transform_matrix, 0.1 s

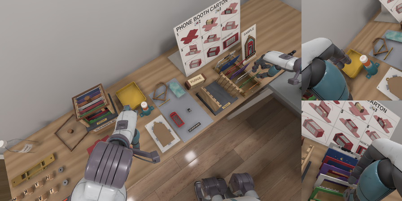R 687 -156 135, 11 5 -99, 96 24 12, 4, tips 22 39 153, 24 72 155, 8 55 93. L 469 475 240, 0 0 -100, -100 0 0, 119, tips 21 14 152, 30 -130 154, 6 -130 154. Base. Camera 346 375 790, 39 4 -92, -13 -99 -10
right matrix: -0.240 0.964 0.114 0.687 0.970 0.236 0.051 -0.156 0.023 0.123 -0.992 0.135; gripper: 0.004; thumb: 0.022 0.039 0.153; index: 0.024 0.072 0.155; middle: 0.008 0.055 0.093
left matrix: -0.001 -1.000 0.000 0.469 -1.000 0.001 -0.001 0.475 0.001 0.000 -1.000 0.240; gripper: 0.119; thumb: 0.021 0.014 0.152; index: 0.030 -0.130 0.154; middle: 0.006 -0.130 0.154
base: 0.000 0.000 0.000

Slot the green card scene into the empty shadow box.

right matrix: -0.240 0.964 0.112 0.687 0.971 0.235 0.053 -0.156 0.024 0.121 -0.992 0.122; gripper: 0.001; thumb: 0.022 0.043 0.153; index: 0.024 0.073 0.155; middle: 0.009 0.055 0.093
